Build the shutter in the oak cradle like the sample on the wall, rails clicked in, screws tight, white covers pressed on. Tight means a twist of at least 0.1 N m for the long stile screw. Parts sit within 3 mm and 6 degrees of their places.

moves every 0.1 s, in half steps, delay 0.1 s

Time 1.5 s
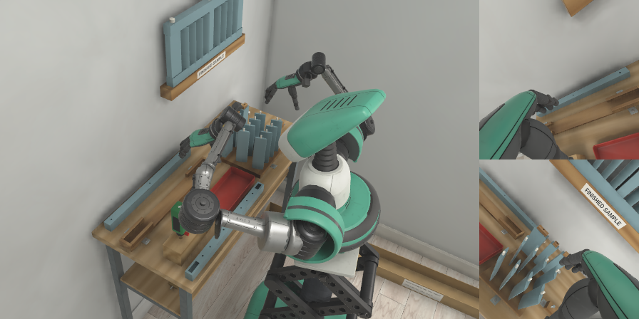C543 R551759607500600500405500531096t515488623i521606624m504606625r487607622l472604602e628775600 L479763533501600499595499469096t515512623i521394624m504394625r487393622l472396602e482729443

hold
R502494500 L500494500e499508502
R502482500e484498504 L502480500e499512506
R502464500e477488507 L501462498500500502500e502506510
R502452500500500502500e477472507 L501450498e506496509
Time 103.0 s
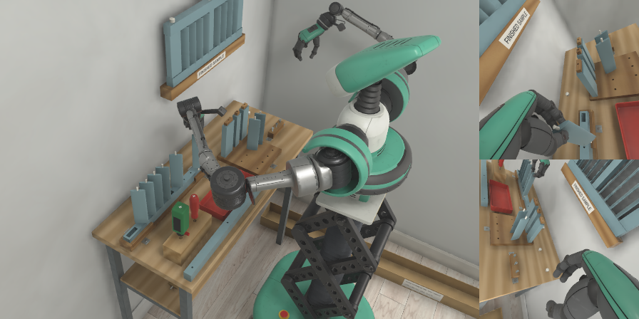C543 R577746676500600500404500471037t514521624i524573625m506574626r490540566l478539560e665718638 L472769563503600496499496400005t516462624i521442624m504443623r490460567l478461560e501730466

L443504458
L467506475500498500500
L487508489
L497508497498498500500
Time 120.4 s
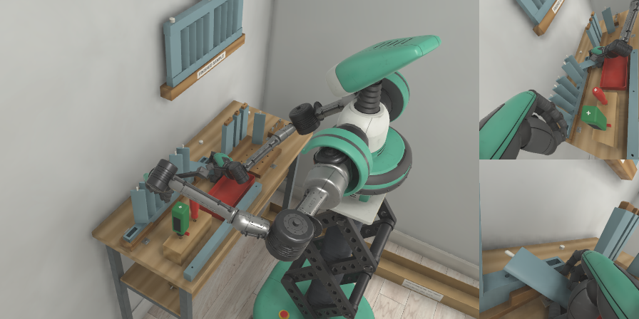C543 R484818573456587522489470595029t516516607i516577608m506543574r490540566l479539560e571762591 L458747469501600500525500403000t515458623i521446624m504447622r490460567l478461560e536714415

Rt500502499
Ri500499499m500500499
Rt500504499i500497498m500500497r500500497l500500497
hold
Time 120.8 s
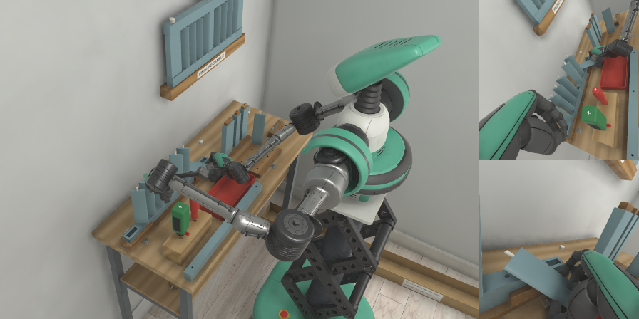C543 R484818573456587522489470595026t516518606i517575608m506543574r490540566l479539560e571762591 L458747469501600500525500403000t515458623i521446624m504447622r490460567l478461560e536714415

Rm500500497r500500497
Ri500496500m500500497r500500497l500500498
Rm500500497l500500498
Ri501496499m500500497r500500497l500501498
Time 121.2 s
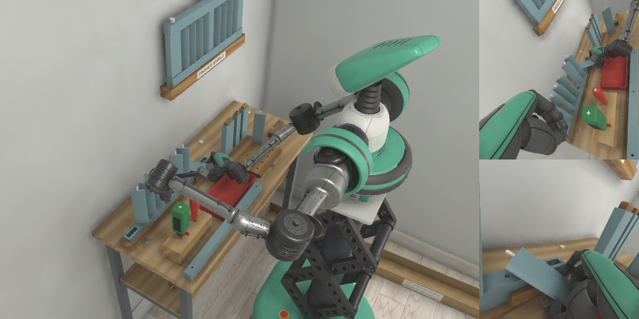C543 R484818573456587522489470595025t516519606i516576607m506543570r490540562l479539556e571762591 L458747469501600500525500403000t515458623i521446624m504447622r490460567l478461560e536714415

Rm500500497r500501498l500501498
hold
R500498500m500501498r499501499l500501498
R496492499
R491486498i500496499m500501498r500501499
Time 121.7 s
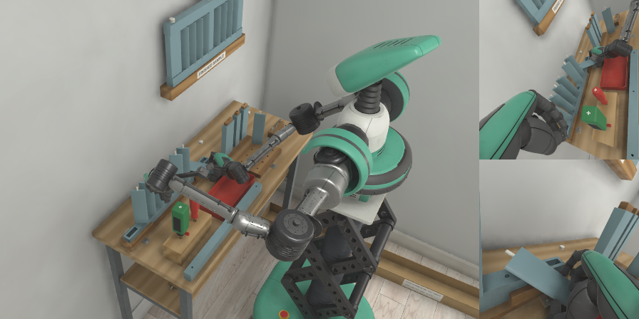C543 R484818573456587522489470595025t516519606i517575607m506544566r490541559l478541553e571762591 L458747469501600500525500403000t515458623i521446624m504447622r490460567l478461560e536714415

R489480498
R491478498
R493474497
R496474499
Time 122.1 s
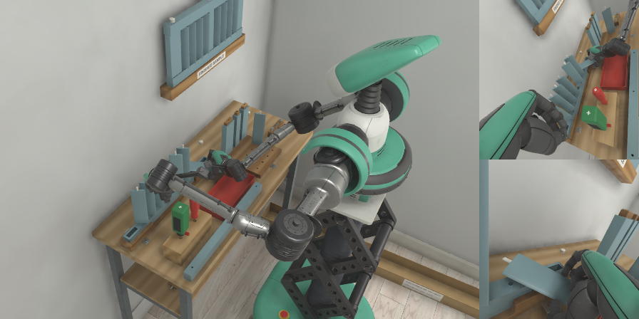C543 R482815573456587522489470595025t516519606i516575607m506545564r490542558l478541552e570761590 L458747469501600500525500403000t515458623i521446624m504447622r490460567l478461560e536714415

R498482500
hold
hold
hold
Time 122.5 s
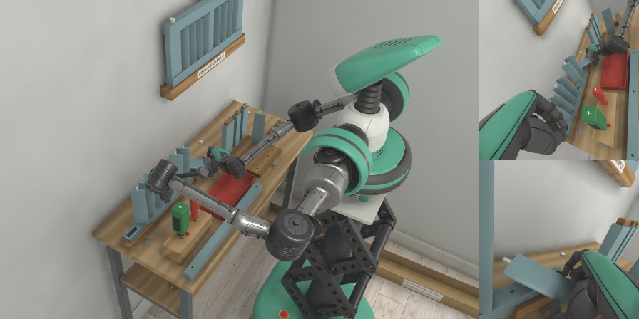C543 R481811572456587522489470595025t516519606i516575607m506545564r490542558l478541552e569760591 L458747469501600500525500403000t515458623i521446624m504447622r490460567l478461560e536714415

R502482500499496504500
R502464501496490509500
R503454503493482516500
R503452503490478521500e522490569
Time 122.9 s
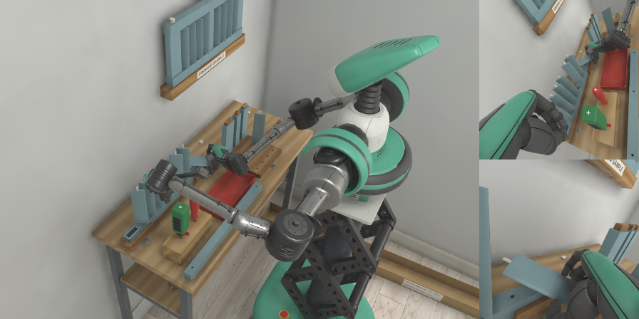C543 R481807572451585519486471595025t516519606i516575607m506545564r490542558l478541552e570759595 L458747469501600500525500403000t515458623i521446624m504447622r490460567l478461560e536714415

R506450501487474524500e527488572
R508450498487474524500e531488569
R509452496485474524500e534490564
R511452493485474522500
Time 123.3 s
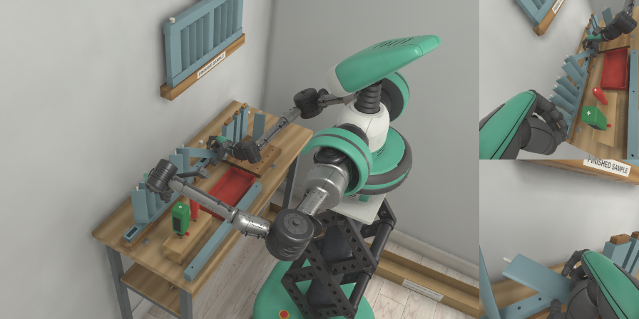C543 R482796572436577502473476593025t516519606i516575607m506545564r490542558l478541552e575757609 L458747469501600500525500403000t515458623i521446624m504447622r490460567l478461560e536714415

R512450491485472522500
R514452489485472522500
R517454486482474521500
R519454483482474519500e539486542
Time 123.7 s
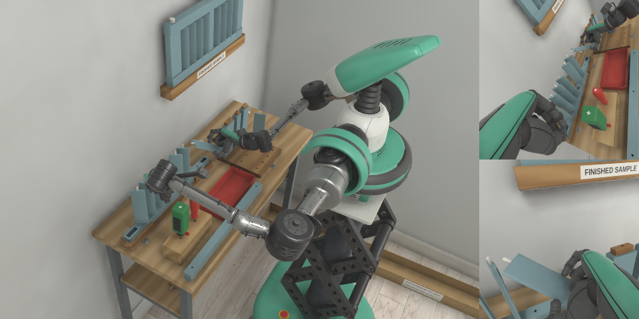C543 R485786569427565480459481589025t516519606i516575607m506545564r490542558l478541552e583755620 L458747469501600500525500403000t515458623i521446624m504447622r490460567l478461560e536714415

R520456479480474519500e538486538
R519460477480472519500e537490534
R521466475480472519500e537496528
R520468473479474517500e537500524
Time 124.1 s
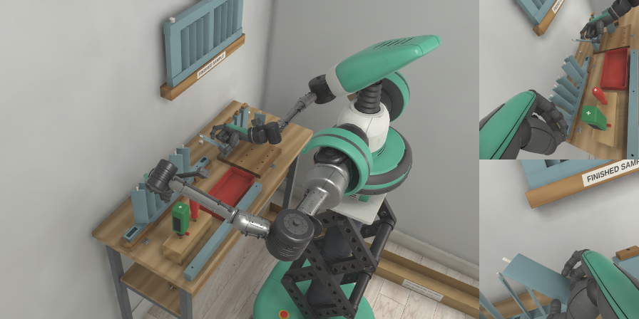C543 R489776563425550457444487582025t516519606i516575607m506545564r490542558l478541552e591753628 L458747469501600500525500403000t515458623i521446624m504447622r490460567l478461560e536714415

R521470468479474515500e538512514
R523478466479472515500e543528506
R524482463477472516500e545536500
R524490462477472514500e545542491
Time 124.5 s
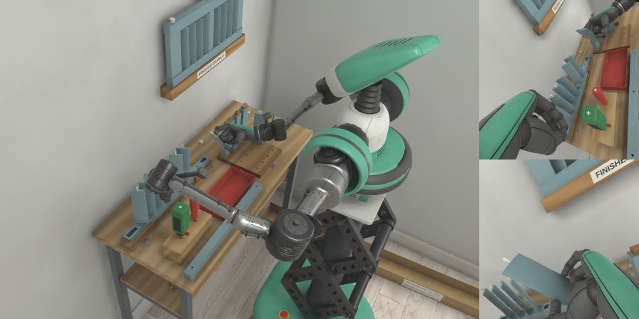C543 R494770556430534437431492572025t516519606i516575607m506545564r490542558l478541552e599755631 L458747469501600500525500403000t515458623i521446624m504447622r490460567l478461560e536714415

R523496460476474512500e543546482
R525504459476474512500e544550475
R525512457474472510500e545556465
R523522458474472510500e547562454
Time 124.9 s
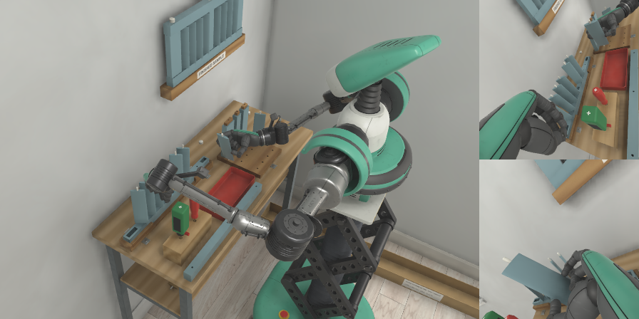C543 R499768546442515420419496558025t516519606i516575607m506545564r490542558l478541552e608765628 L458747469501600500525500403000t515458623i521446624m504447622r490460567l478461560e536714415

R522528462473474508500e548564442
R519534467475474508500e546564432
R514538474475472506500
R510540481474474504500
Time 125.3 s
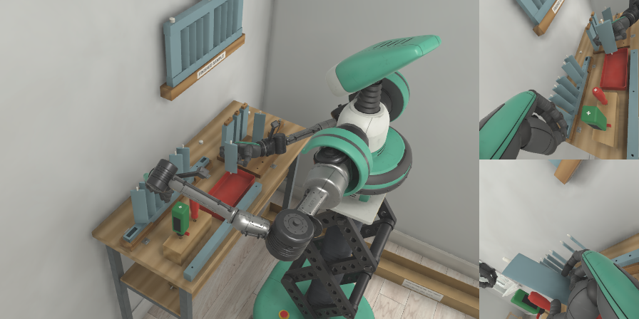C543 R503773539458496409409500542025t516519606i516575607m506545564r490542558l478541552e617777617 L458747469501600500525500403000t515458623i521446624m504447622r490460567l478461560e536714415

R506534488478478503500e509528453
R503524495484484504500e498514474
R500512500490490502500e494504491
R500508500494494501500e495500497
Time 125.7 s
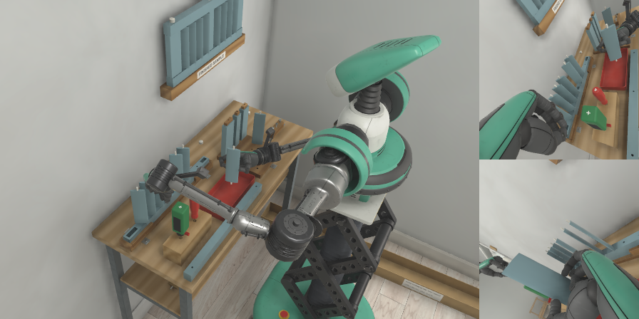C543 R505779537472482406404502528025t516519606i516575607m506545564r490542558l478541552e620784607 L458747469501600500525500403000t515458623i521446624m504447622r490460567l478461560e536714415

Re496500499
R500502500
hold
hold
R502500500
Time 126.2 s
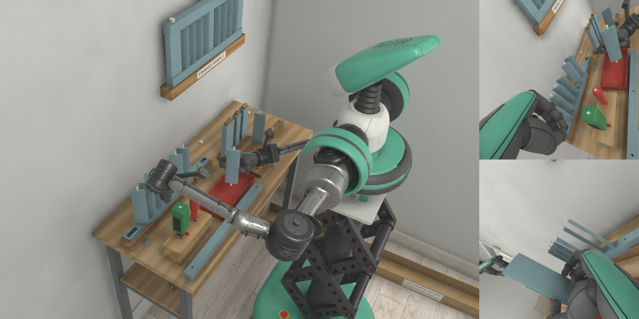C543 R505780537473481406404502527025t516519606i516575607m506545564r490542558l478541552e619784606 L458747469501600500525500403000t515458623i521446624m504447622r490460567l478461560e536714415

hold
L503500503t500510502i503493502m502492504
L515500521500504500500t500512502i502491502m502490504
L528500543500508500500i502493501
L544498564500514500500
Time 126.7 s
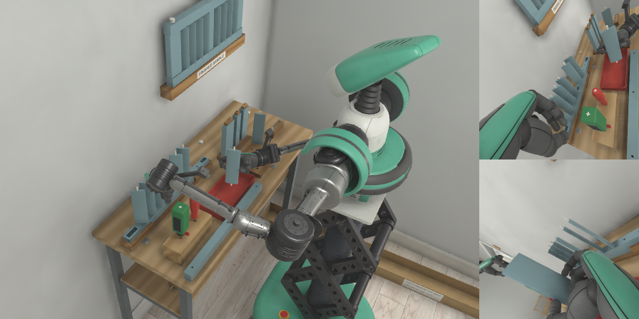C543 R505780537473481406404502527025t516519606i516575607m506545564r490542558l478541552e619784606 L459747471501600500524500403010t515465624i523440625m506440625r490460567l478461560e537714415

L554498580500518500500m500499500
L559498587500518500500
L560500589500518500500
L559500587500516500500
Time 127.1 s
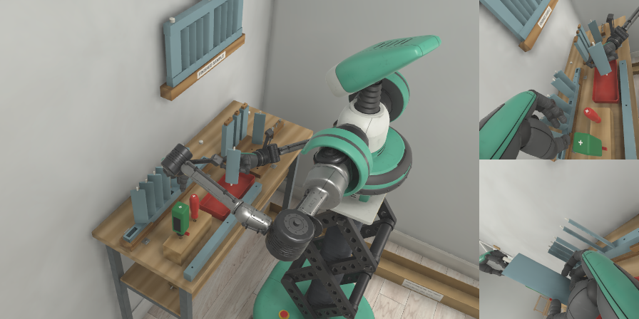C543 R505780537473481406404502527025t516519606i516575607m506545564r490542558l478541552e619784606 L469747486501600499513499401017t515469624i523437625m506437625r490460567l478461560e536714415

L559500587500516500500
L559500587500514500500
L558502589502514500500
L557502587502512500500
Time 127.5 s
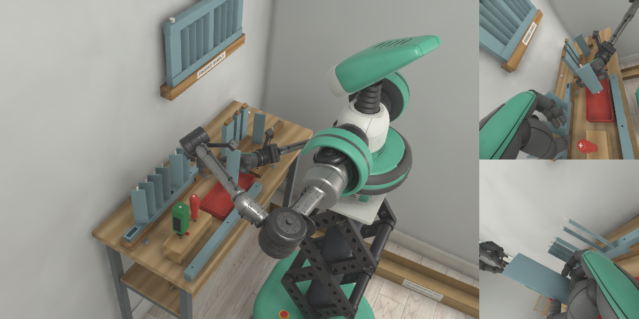C543 R505780537473481406404502527025t516519606i516575607m506545564r490542558l478541552e619784606 L482747504500600499501499400017t515469624i523437625m506437625r490460567l478461560e532716418

L559504587500512500500
L559504587500510500500e453514538
L557504587502510500500e453510544
L555508584502510500500
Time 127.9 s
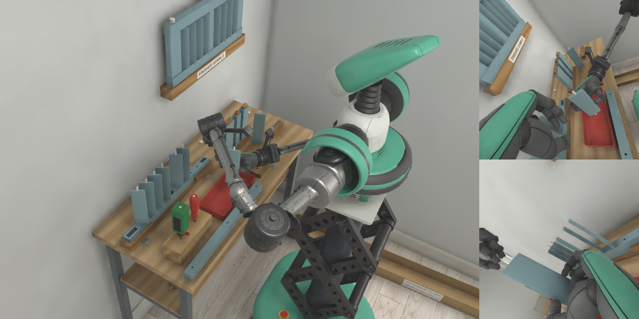C543 R505780537473481406404502527025t516519606i516575607m506545564r490542558l478541552e619784606 L494748522500600499493499400017t515469624i523437625m506437625r490460567l478461560e523719425

L550510574500510500500
L537512553500508500500
L521512530
L509510512502502500500
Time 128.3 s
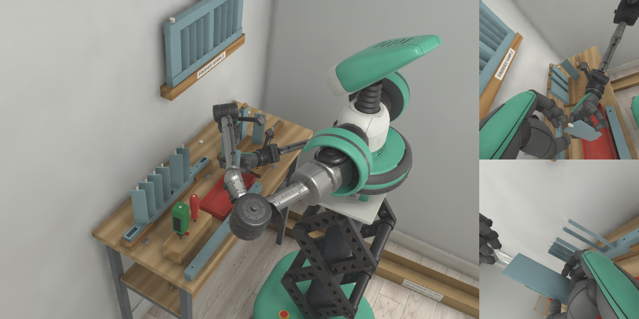C543 R505780537473481406404502527025t516519606i516575607m506545564r490542558l478541552e619784606 L504750537500600499486499401017t515469624i523437625m506437625r490460567l478461560e514722435

L503508503
hold
hold
hold
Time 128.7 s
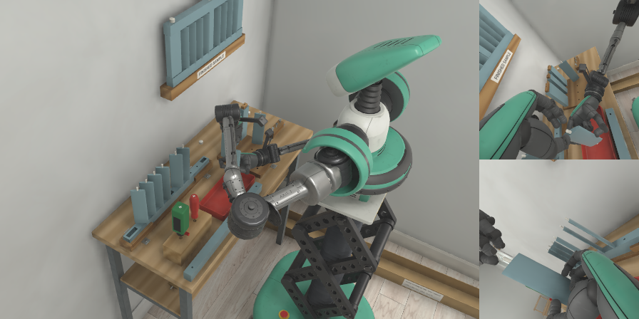C543 R505780537473481406404502527025t516519606i516575607m506545564r490542558l478541552e619784606 L506752539500600499485499401017t515469624i523437625m506437625r490460567l478461560e513722436

L502516500
L504530499500498502500
L502536500
L500532500
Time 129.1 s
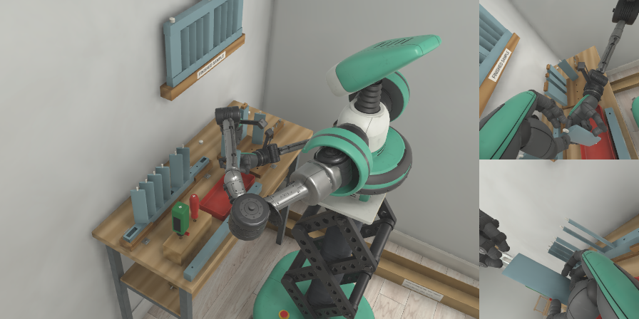C543 R505780537473481406404502527025t516519606i516575607m506545564r490542558l478541552e619784606 L506755539500600499486499401017t515469624i523437625m506437625r490460567l478461560e514723435

L500528500
L500524500
L500514500
hold
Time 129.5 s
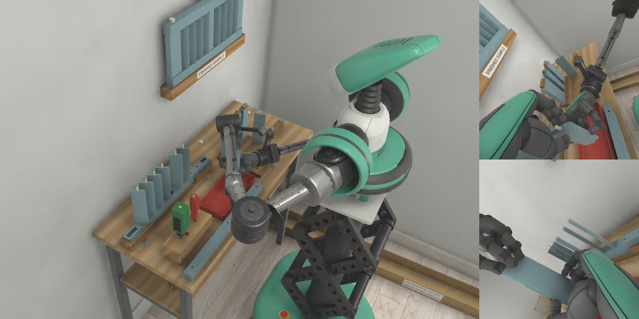C543 R505780537473481406404502527025t516519606i516575607m506545564r490542558l478541552e619784606 L506761539500600499486499401017t515469624i523437625m506437625r490460567l478461560e515724434

hold
hold
Lt500495499i499504499m499504498
hold
Lt500495500i499504499
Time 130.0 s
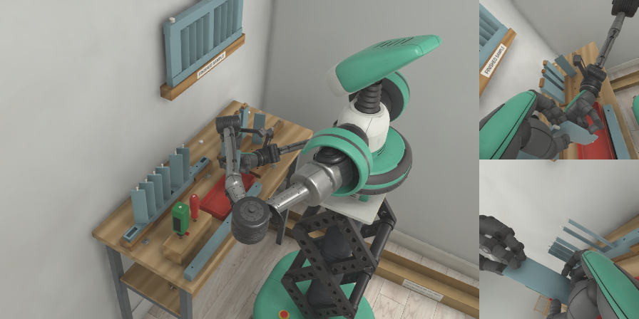C543 R505780537473481406404502527025t516519606i516575607m506545564r490542558l478541552e619784606 L506762539500600500486500401013t515467624i523439625m506439624r490460567l478461560e515725434

Lt500496500i499504499m499504499
Lt500495499m499504498
Lt501493498i499504499
Lt500493498m500504498
Lt500492498
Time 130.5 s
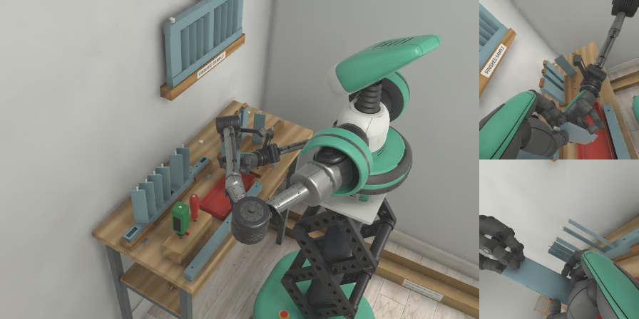C543 R505780537473481406404502527025t516519606i516575607m506545564r490542558l478541552e619784606 L506762539500600500486499401005t515463624i522443624m504443623r490460567l478461560e515725434

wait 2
R500498500t500501500i500498499
Rt500500501i500499500
Rt499499500i500501500
R500498500t499498500i500502500
Rt500498500i500503500
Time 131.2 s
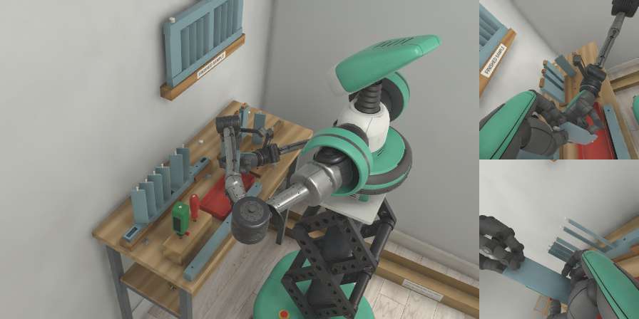C543 R505780537473481406404502527027t516519606i516576608m506545564r490542558l478541552e619784606 L506762539500600500486499401005t515463624i522443624m504443623r490460567l478461560e515725434

Rt500497502i499503502
Rt500492510i499505509m500499504r500500502l500499502
R501500504i499505509m500499507l501498503
R507502519i500504506m500499507r500497504l501498503
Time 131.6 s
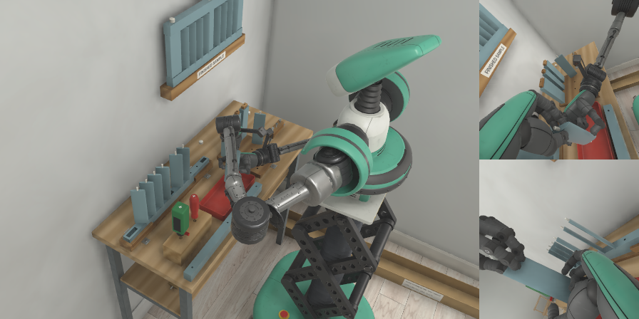C543 R505780537473481406404502527036t516512613i515582614m506544566r490542559l478540553e619784606 L506762539500600500486500401005t515463624i522443624m504443623r490460567l478461560e515725434

R511506538m500500505r500497504l501498503
R515510554m500500503l500500502
R517508562502500500500t500499500m500500502r500500502l500500502
R523502571514496497500
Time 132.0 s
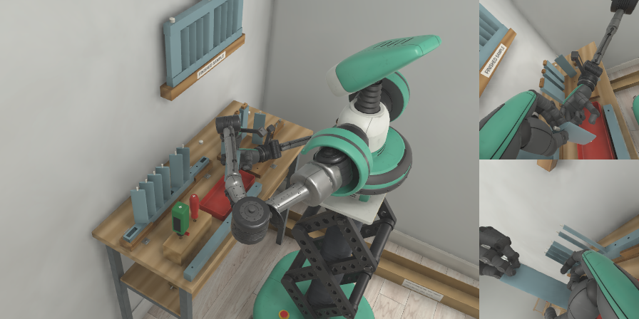C543 R507781545473481406404502527039t516510616i515585618m506543573r490539563l479539557e622782609 L506762539500600500486500401005t515463624i522443624m504443623r490460567l478461560e515725434

R527494582525490494500m500500501r500501501l500500502e511424606
R536482592531488493500r500501501e509392625
R541472597535488492500r500501501e515374616
R547464596536488494500r500501501e522366595
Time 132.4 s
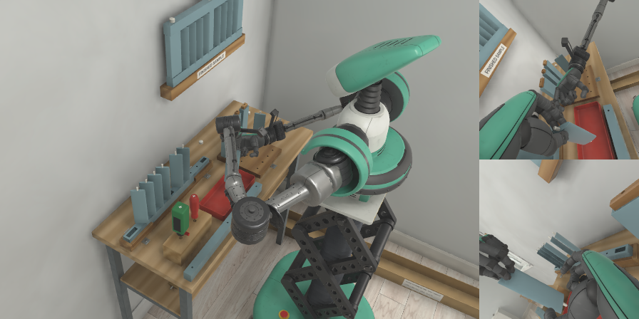C543 R514780562479499402402502521040t516509616i515585618m506543574r491540565l479539559e625769628 L506762539500600500486500401005t515463624i522443624m504443623r490460567l478461560e515725434

R551460593536486496500e529368573
R552458591536486496500
R552458589536488496500
R550460589536488496500
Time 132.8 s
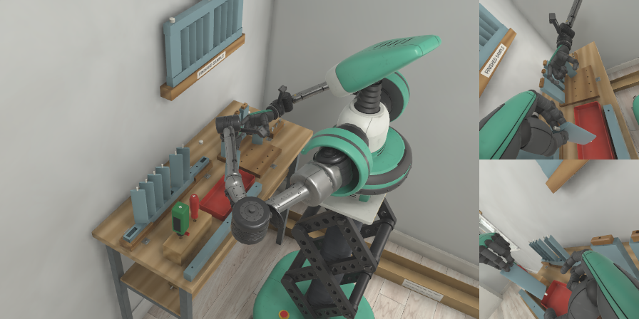C543 R525774581487525404401502514040t516509616i515585618m506543574r491540566l479539559e632742644 L506762539500600500486500401005t515463624i522443624m504443623r490460567l478461560e515725434

R550462591536486496500
R550464591536486496500
R550466589536486498500
R548468589537486500500
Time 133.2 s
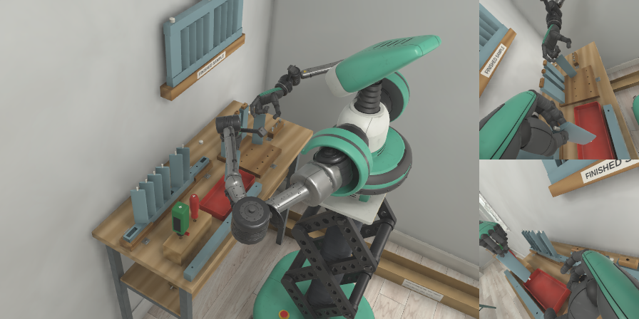C543 R536767600495549413400502506040t516509616i515585618m506543574r491540566l479539559e643727646 L506762539500600500486500401005t515463624i522443624m504443623r490460567l478461560e515725434

R548468589537486500500
R548468589537486500500
R547470588537486500500
R548470589537486502500
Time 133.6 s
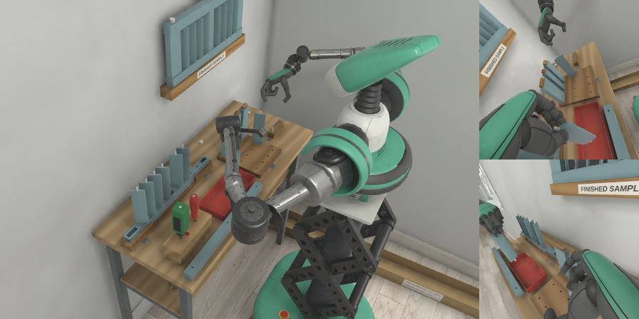C543 R546762619502570429400501498040t516509616i515585618m506543574r491540566l479539559e651721644 L506762539500600500486500401005t515463624i522443624m504443623r490460567l478461560e515725434

R548470589537486502500
R550472589538486503500
R549472587536486504500
R549472587536488504500
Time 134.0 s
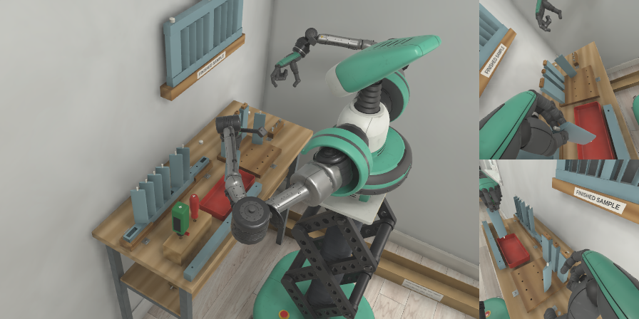C543 R556757638506587450401500488040t516509616i515585618m506543574r491540566l479539559e656718642 L506762539500600500486500401005t515463624i522443624m504443623r490460567l478461560e515725434

R549472587536488506500
R551472587536488506500
R551472587534488506500
R551474587535488508500
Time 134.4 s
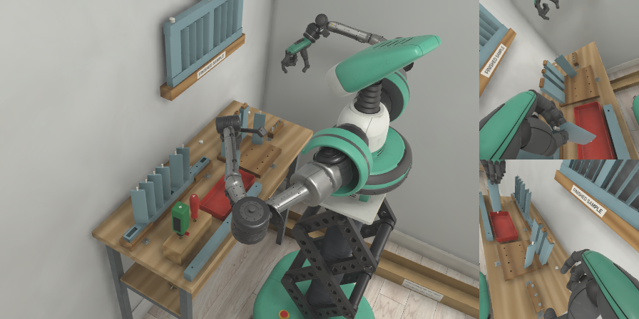C543 R566751658505597475402500480040t516509616i515585618m506543574r491540566l479539559e661716640 L506762539500600500486500401005t515463624i522443624m504443623r490460567l478461560e515725434

R548476581535488508500
R540480567529490508500
R528484549520492506500
R516492525511496502500 L500500500
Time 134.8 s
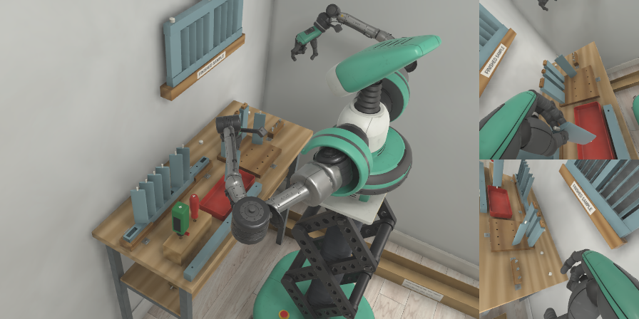C543 R575747674500600497404499473040t516509616i515585618m506543574r491540566l479539559e664715638 L506762539500600500486500401005t515463624i522443624m504443623r490460567l478461560e515725434

hold
R500500500502500500500
hold
L498500500
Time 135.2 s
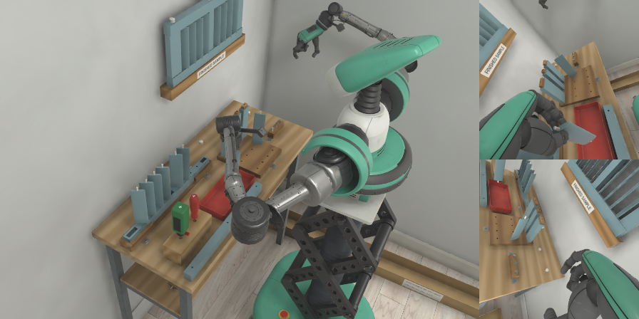C543 R576746676499600500404499471040t516509616i515585618m506543574r491540566l479539559e665715638 L506762539500600500486499401005t515463624i522443624m504443623r490460567l478461560e515725434

L482502512
L461506526500496498500
L439510539497492497500e469510544
R498500500 L425512548497490497500e464508558
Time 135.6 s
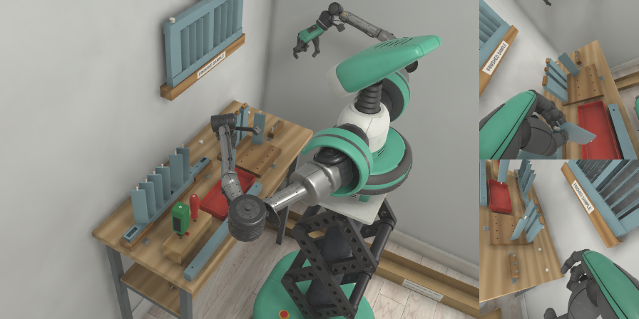C543 R577746676499600500404499471040t516509616i515585618m506543574r491540566l479539559e665715638 L501763543501600499488499401005t515463624i522443624m504443623r490460567l478461560e513726437

L418510552499490496500
L416510553500488498500
L415510551500490500500
L417512550500494500500
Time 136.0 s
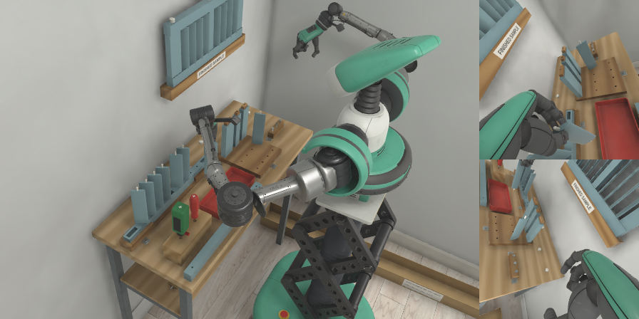C543 R576746676499600500404499471040t516509616i515585618m506543574r491540566l479539559e665715638 L484766553503600498495498400005t515463624i522443624m504443623r490460567l478461560e505728450

L423514547500496500500
L432516543500496500500
L452514530
L473512517500498502500
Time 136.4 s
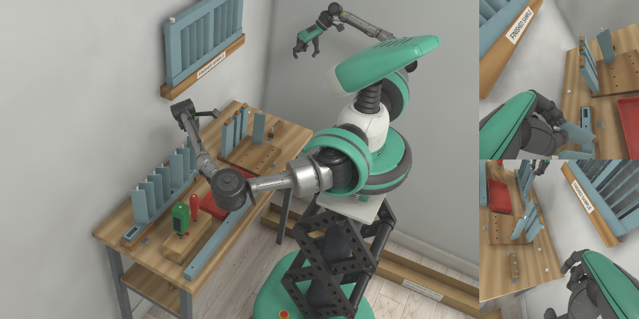C543 R576746676499600500404499471040t516509616i515585618m506543574r491540566l479539559e665715638 L469769563505600497498497400005t515463624i522443624m504443623r490460567l478461560e501731465

L489508505500498502500
L498506500
L500504500
hold
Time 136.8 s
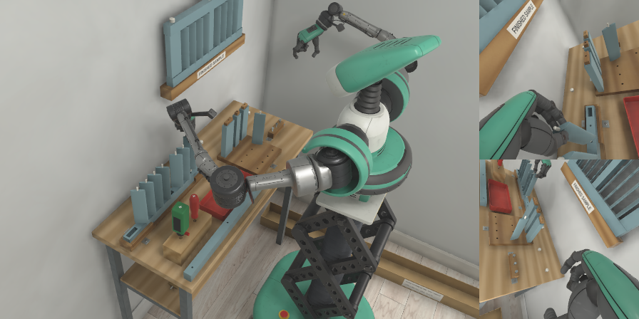C543 R576746676499600500404499471040t516509616i515585618m506543574r491540566l479539559e665715638 L467771564504600497499497400005t515463624i522443624m504443623r490460567l478461560e501731468

L500502500
hold
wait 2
L500500498
L500504498
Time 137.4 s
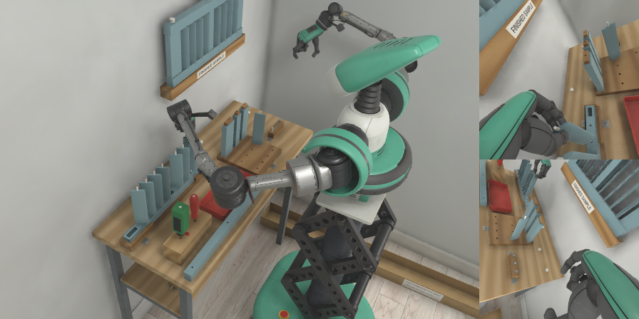C543 R576746676499600500404499471040t516509616i515585618m506543574r491540566l479539559e665715638 L467771564504600497499497400005t515463624i522443624m504443623r490460567l478461560e501732468

L500506498
L500508500e500496498
L500514500500498500500
L500518500500496500500
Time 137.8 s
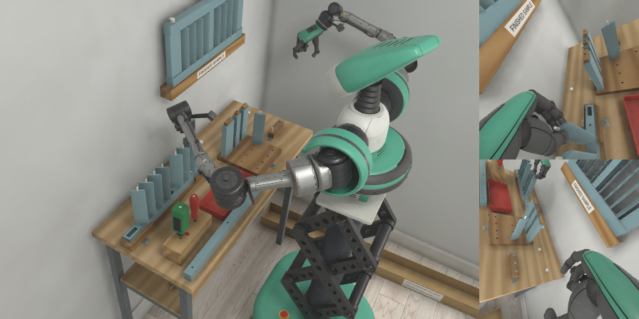C543 R576746676499600500404499471040t516509616i515585618m506543574r491540566l479539559e665715638 L467773564504600497499497400005t515463624i522443624m504443623r490460567l478461560e501732468

L502518501498492500500
L503514503499490502500
hold
hold
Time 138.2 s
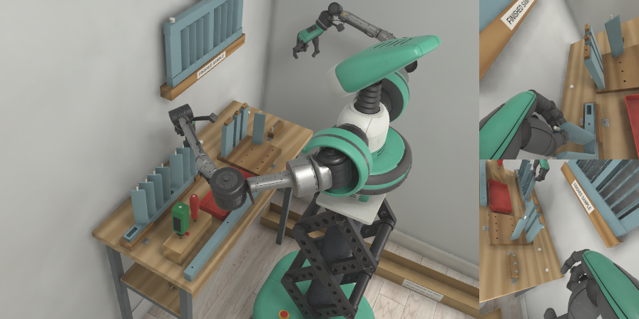C543 R576746676499600500404499471040t516509616i515585618m506543574r491540566l479539559e665715638 L467776564503600497504496400005t515463624i522443624m504443623r490460567l478461560e501732467

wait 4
L500500498
hold
hold
hold
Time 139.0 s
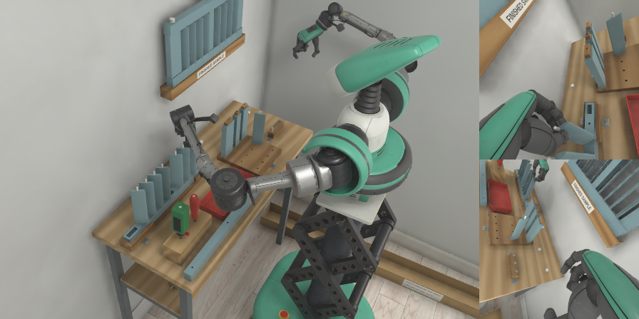C543 R576746676499600500404499471040t516509616i515585618m506543574r491540566l479539559e665715638 L467776564503600497505496400005t515463624i522443624m504443623r490460567l478461560e501732467

L500498500t500496499i500502499m500502499
Lt500501500i500501500m500501500
Li500499500m500499500
L500498500t500501500i500498500m500498500
Lt500501500i500497500m500497500
hold
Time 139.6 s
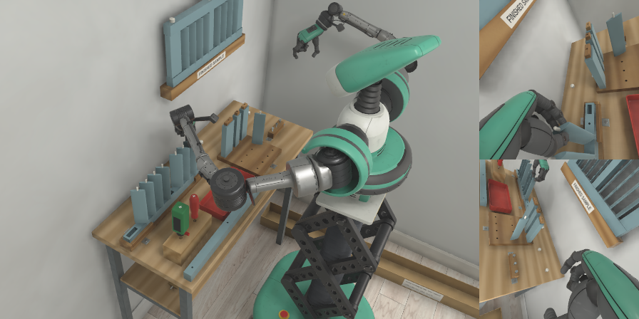C543 R576746676499600500404499471040t516509616i515585618m506543574r491540566l479539559e665715638 L467776564503600497505496400008t515465624i522441624m504441623r490460567l478461560e501732467

Lt500504500m500498501
L500496500i501499501m501499502
L500478500i502499501m502499502
L502458500i502499501m502499501
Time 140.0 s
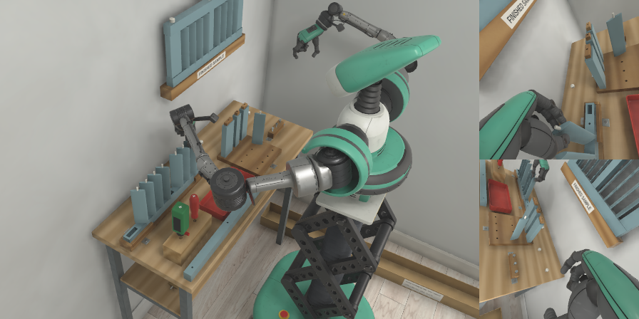C543 R576746676499600500404499471040t516509616i515585618m506543574r491540566l479539559e665715638 L467776564503600497505496400014t515468624i522439625m505439625r490460567l478461560e501732467

L507452504t500501500i501499500m501499500
L517458510
L540470532500504500500m500499500
L563478551500506500500
